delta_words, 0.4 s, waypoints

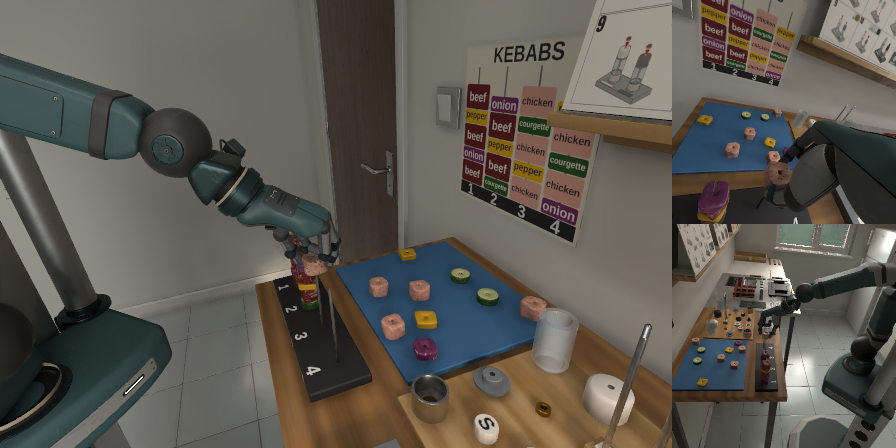R -54 257 446, 8 94 32, 96 0 -26, 18, tips 16 23 124, 15 67 125, 7 44 64. Base. Camera 406, -4 41 91, 100 9 0

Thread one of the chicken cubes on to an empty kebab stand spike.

R down 63 tipaway 0 close 15t500508498i501493498m500500500 B500500500
